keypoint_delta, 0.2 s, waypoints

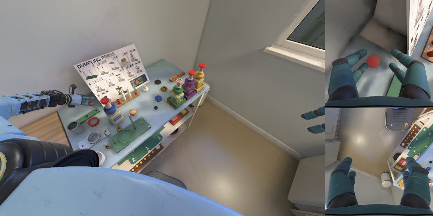R 409 219 100, 0 100 0, -95 0 31, 112, tips 19 -66 131, 19 66 131, -19 66 131, -19 -66 131. L -513 575 488, 21 76 62, 95 -1 -32, 50, tips 19 33 131, 19 -33 131, -19 -33 131, -19 33 131. Base. Head 18 54. Camera 632, 0 81 59, 100 0 0

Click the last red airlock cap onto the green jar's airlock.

R501500500499501500499500500t500500500i500500500m500500500r500500500 L492526529492513484501513483t500500500i500500500m500500500r500500500 B500501500
